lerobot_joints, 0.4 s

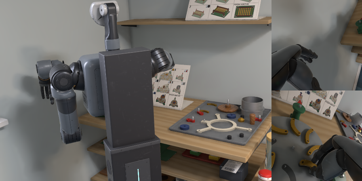R joints 65 48 -82 113 67 -107 171, 490 -146 872, 0 11 -99, -4 -99 -11, 6, tips 18 33 124, 24 57 124, 6 55 124, -14 43 56. L joints 8 -2 1 144 -3 -114 -1, 434 259 1027, 0 0 -100, -100 0 0, 96, tips 17 13 122, 29 -106 123, 6 -107 125, -18 -107 121. Torso joints 676. Base. Camera -1263 365 1530, 91 -31 -29, -35 -94 -7
{"right_j1.pos": 64.6, "right_j2.pos": 48.2, "right_j3.pos": -82.2, "right_j4.pos": 112.8, "right_j5.pos": 66.7, "right_j6.pos": -106.7, "right_j7.pos": 171.1, "right_grip.pos": 7, "right_thumb_x.pos": 17.6, "right_thumb_y.pos": 33.2, "right_thumb_z.pos": 123.9, "right_index_x.pos": 24.4, "right_index_y.pos": 57.1, "right_index_z.pos": 124.5, "right_middle_x.pos": 5.6, "right_middle_y.pos": 55.1, "right_middle_z.pos": 123.8, "right_ring_x.pos": -13.6, "right_ring_y.pos": 43.0, "right_ring_z.pos": 56.3, "left_j1.pos": 8.1, "left_j2.pos": -2.2, "left_j3.pos": 0.7, "left_j4.pos": 143.8, "left_j5.pos": -3.1, "left_j6.pos": -114.5, "left_j7.pos": -1.0, "left_grip.pos": 100, "left_thumb_x.pos": 16.9, "left_thumb_y.pos": 12.7, "left_thumb_z.pos": 122.0, "left_index_x.pos": 29.1, "left_index_y.pos": -106.0, "left_index_z.pos": 123.5, "left_middle_x.pos": 5.6, "left_middle_y.pos": -106.9, "left_middle_z.pos": 124.6, "left_ring_x.pos": -18.0, "left_ring_y.pos": -107.0, "left_ring_z.pos": 121.0, "t1.pos": 676.2, "forward.pos": 0.0, "left.pos": 0.0, "turn_left.pos": 0.0}

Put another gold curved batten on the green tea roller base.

{"right_j1.pos": 64.4, "right_j2.pos": 48.1, "right_j3.pos": -82.3, "right_j4.pos": 112.8, "right_j5.pos": 66.5, "right_j6.pos": -106.6, "right_j7.pos": 171.3, "right_grip.pos": 0, "right_thumb_x.pos": 18.0, "right_thumb_y.pos": 46.1, "right_thumb_z.pos": 120.1, "right_index_x.pos": 23.4, "right_index_y.pos": 50.4, "right_index_z.pos": 122.6, "right_middle_x.pos": 5.6, "right_middle_y.pos": 48.8, "right_middle_z.pos": 120.6, "right_ring_x.pos": -13.5, "right_ring_y.pos": 43.0, "right_ring_z.pos": 56.2, "left_j1.pos": 8.1, "left_j2.pos": -2.2, "left_j3.pos": 0.7, "left_j4.pos": 143.7, "left_j5.pos": -3.1, "left_j6.pos": -114.4, "left_j7.pos": -1.0, "left_grip.pos": 100, "left_thumb_x.pos": 16.9, "left_thumb_y.pos": 12.7, "left_thumb_z.pos": 122.0, "left_index_x.pos": 29.1, "left_index_y.pos": -106.0, "left_index_z.pos": 123.5, "left_middle_x.pos": 5.6, "left_middle_y.pos": -106.9, "left_middle_z.pos": 124.6, "left_ring_x.pos": -18.0, "left_ring_y.pos": -107.0, "left_ring_z.pos": 121.0, "t1.pos": 676.3, "forward.pos": 0.0, "left.pos": 0.0, "turn_left.pos": 0.0}
